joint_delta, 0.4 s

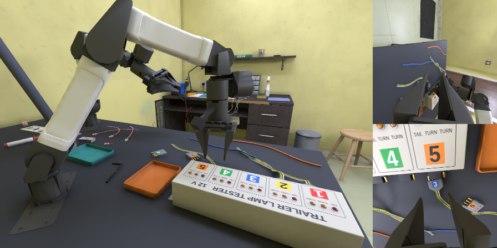R joints -2 34 74 69 91 -53, 461 -352 58, 4 -1 -100, -78 62 -4, 49. L joints 43 5 109 8 94 -103, 464 -1 206, 67 -52 -52, 24 -52 82, 25. Camera 254 -734 279, 31 91 -30, 95 -33 -2

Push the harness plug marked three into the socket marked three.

R509492518492507505500
